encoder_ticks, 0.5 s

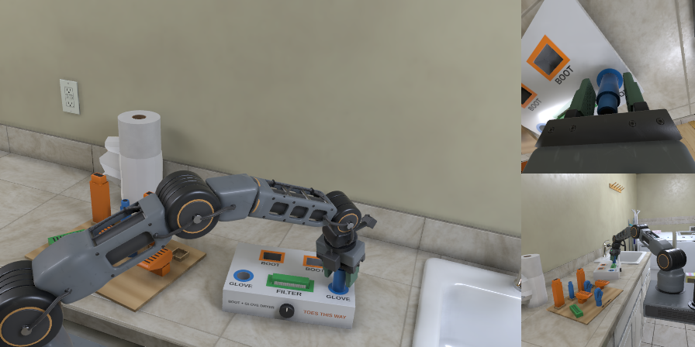R joints 44 57 53 8 57 -31, 548 -439 105, 26 -8 -96, -29 -96 0, 46. Torso joints 574. Base. Camera -450 -578 809, 85 30 -42, 36 -93 6
2548,2695,2648,2141,2692,1699,46,574,0,0,2048

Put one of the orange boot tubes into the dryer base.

2531,2532,2801,2142,2692,1710,49,574,0,0,2048
